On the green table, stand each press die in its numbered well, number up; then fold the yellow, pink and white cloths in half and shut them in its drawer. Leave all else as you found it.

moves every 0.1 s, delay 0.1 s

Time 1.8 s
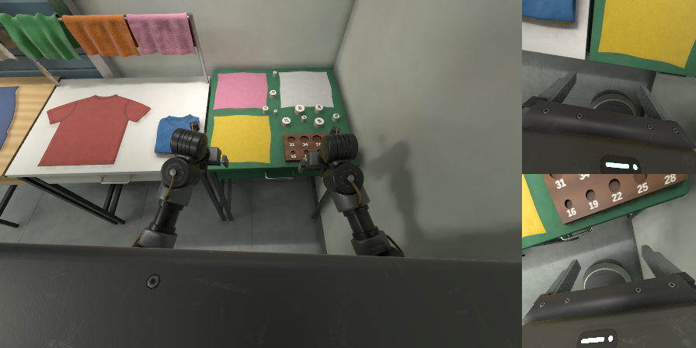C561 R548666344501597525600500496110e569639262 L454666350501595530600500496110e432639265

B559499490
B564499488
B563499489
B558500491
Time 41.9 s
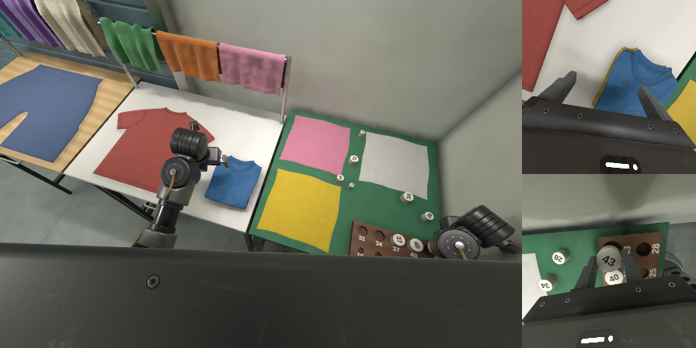C561 R635676280522597497482501402042e600632214 L454667350501596529600500496110e432639263

R500505500
hold
hold
hold
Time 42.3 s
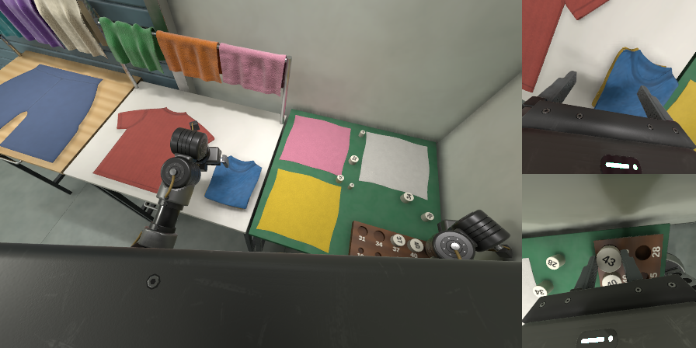C561 R635679279523597496482501402042e597633214 L454667350501596529600500496110e432639263

R499501500
R499503501
R499504501
R499504500
R500504500
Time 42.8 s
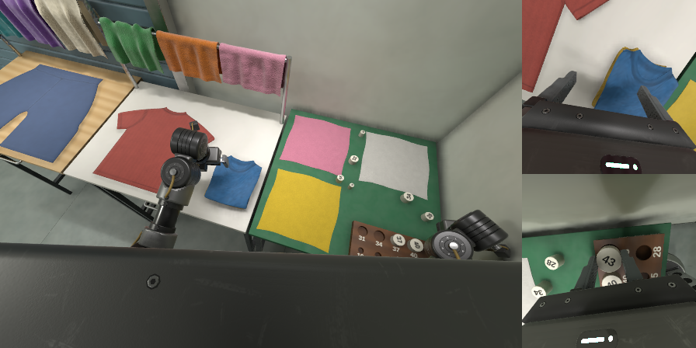C561 R635680279523597496482501402042e596634215 L454667350501596529600500496110e432639263

R500504500
R500504500
R500504500
R500504500
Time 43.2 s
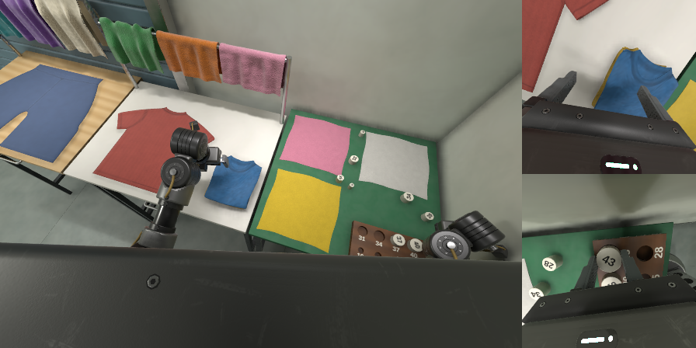C561 R635682279523597496482501402042e595634215 L454667350501596529600500496110e432639263

R500503500
hold
hold
R500500500
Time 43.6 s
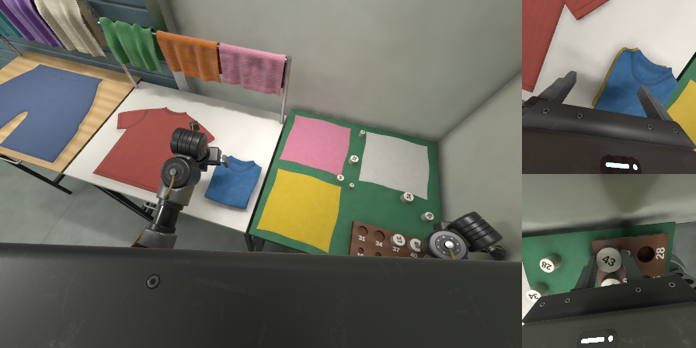C561 R635683279523597496482501402042e593635216 L454667350501596529600500496110e432639263

hold
hold
R500500500500500500511
hold
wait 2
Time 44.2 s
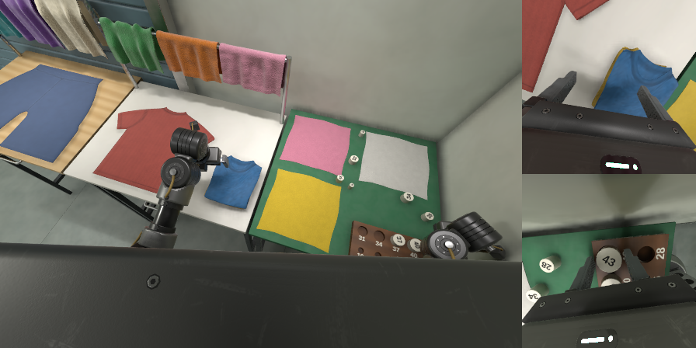C561 R635683279523597496482501402053e593635216 L454667350501596529600500496110e432639263

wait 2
R500490500
R500480502500500500496
R504477511
R507483523500498500495
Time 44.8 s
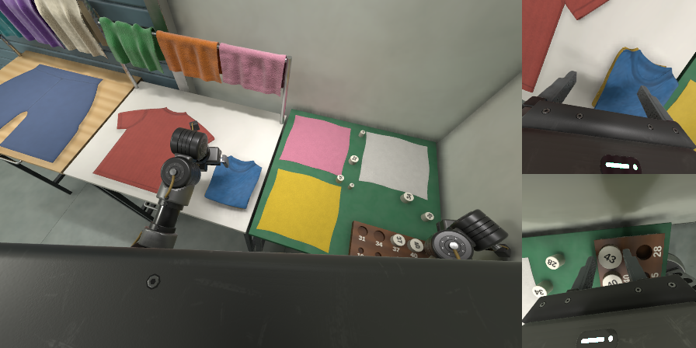C561 R635679279523597496482501402049e597633215 L454667350501596529600500496110e432639263

R510491536500497501500
R512497545500496501500
R513501548500497500500
R513504546500497500500
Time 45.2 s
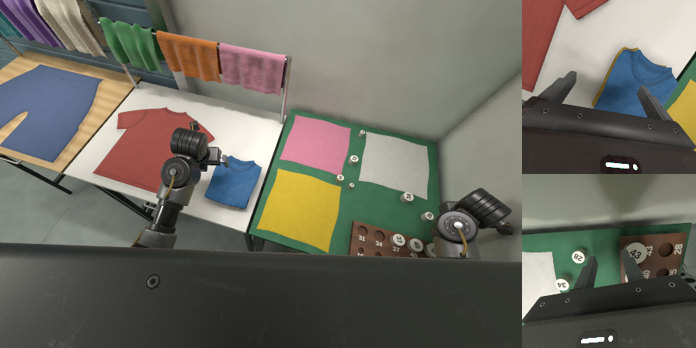C561 R639676293522597497485500401044e602633225 L454667350501596529600500496110e432639263

R511511538500497500500
R507520527
R503524514
R501522506
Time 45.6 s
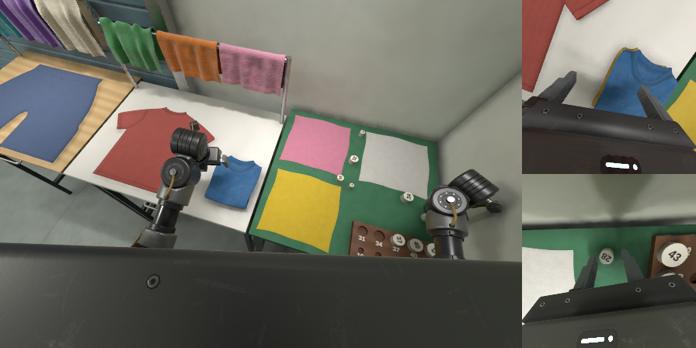C561 R643681307522598497488500401044e600634242 L454667350501596529600500496110e432639263

R500514501
hold
hold
hold
